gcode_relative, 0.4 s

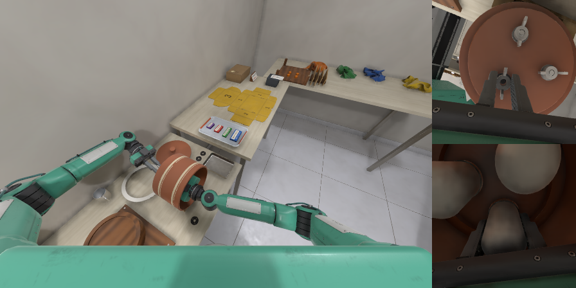R 464 205 167, 51 86 0, -78 46 -41, 49. L 510 283 166, -52 -75 -42, 86 -48 -19, 21. Base. Head 0 48. Camera 134 2 768, 67 0 -75, 0 -100 0

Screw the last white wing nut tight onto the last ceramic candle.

T1 G91 G1 X0.2 Y-0.3 Z-0.1 A0.0 B0.0 C0.0 S39.0
T2 G91 G1 X2.2 Y-0.2 Z5.0 A0.1 B0.7 C0.0 S0.0
